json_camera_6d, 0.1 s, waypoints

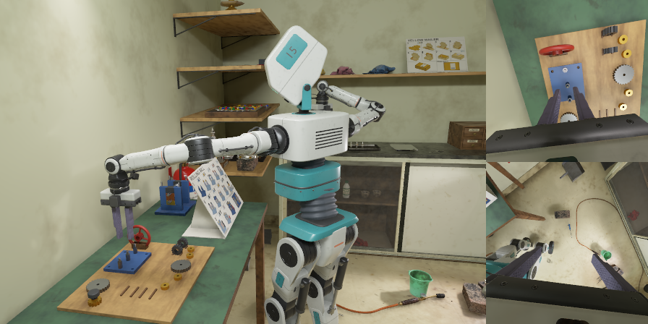R 430 -153 1893, 2 97 24, 78 -17 60, 128. L -419 259 1222, 3 97 24, 98 2 -21, 32. Base. Camera 659, -2 -97 -24
{"right": {"position": [0.430, -0.153, 1.893], "rotation": [-0.619, -0.176, 0.765, 0.785, -0.166, 0.597], "gripper": 0.128}, "left": {"position": [-0.419, 0.259, 1.222], "rotation": [0.210, -0.239, 0.948, 0.977, 0.023, -0.211], "gripper": 0.032}, "base": [0.000, 0.000, 0.000]}

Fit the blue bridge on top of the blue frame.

{"right": {"position": [0.429, -0.153, 1.894], "rotation": [-0.619, -0.176, 0.765, 0.785, -0.167, 0.597], "gripper": 0.128}, "left": {"position": [-0.418, 0.284, 1.227], "rotation": [0.224, -0.238, 0.945, 0.974, 0.031, -0.223], "gripper": 0.032}, "base": [0.000, 0.000, 0.000]}
